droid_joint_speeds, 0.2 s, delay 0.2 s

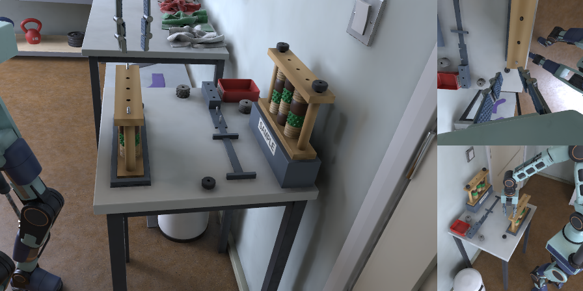R joints 7 19 40 116 -17 50 -90, 394 193 221, 0 0 -100, -73 -68 0, 43. Torso joints 417. Camera 726 -631 541, -9 82 -57, 98 19 11

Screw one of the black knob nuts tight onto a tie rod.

[-0.45, 0.49, -0.28, 0.05, -0.51, -0.46, 0.37, 0.69, 0.000]
